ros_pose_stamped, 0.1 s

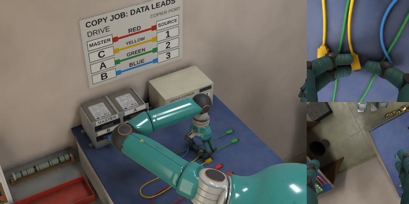R 334 -164 324, 0 0 -100, 0 100 0, 126, tips 0 -75 146, 12 74 147, -12 74 147. L 425 221 3, -1 0 -100, 76 66 -1, 18, tips 0 19 129, 12 -14 128, -12 -17 130. Base. Camera -852 406 1290, 78 -1 -63, -4 -100 -4
right_pose: {position: {x: 0.3338, y: -0.1635, z: 0.3238}, orientation: {x: 0.001, y: 1.000, z: 0.001, w: 0.000}}
right_gripper: {position: 0.1261}
right_thumb: {thumb_x: 0.0000, thumb_y: -0.0749, thumb_z: 0.1456}
right_index: {index_x: 0.0115, index_y: 0.0736, index_z: 0.1467}
right_middle: {middle_x: -0.0115, middle_y: 0.0736, middle_z: 0.1467}
left_pose: {position: {x: 0.4247, y: 0.2211, z: 0.0034}, orientation: {x: -0.415, y: -0.910, z: 0.001, w: 0.003}}
left_gripper: {position: 0.0176}
left_thumb: {thumb_x: 0.0000, thumb_y: 0.0189, thumb_z: 0.1292}
left_index: {index_x: 0.0115, index_y: -0.0143, index_z: 0.1284}
left_middle: {middle_x: -0.0115, middle_y: -0.0174, middle_z: 0.1303}
base: {forward: 0.0000, left: 0.0000, turn_left: 0.000}

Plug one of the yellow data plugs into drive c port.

right_pose: {position: {x: 0.3343, y: -0.1633, z: 0.3240}, orientation: {x: 0.001, y: 1.000, z: 0.001, w: 0.000}}
left_pose: {position: {x: 0.4216, y: 0.2206, z: 0.0034}, orientation: {x: -0.415, y: -0.910, z: 0.001, w: 0.004}}
left_gripper: {position: 0.0225}
left_index: {index_x: 0.0115, index_y: -0.0243, index_z: 0.1364}
left_middle: {middle_x: -0.0115, middle_y: -0.0178, middle_z: 0.1303}
base: {forward: 0.0001, left: 0.0000, turn_left: 0.000}
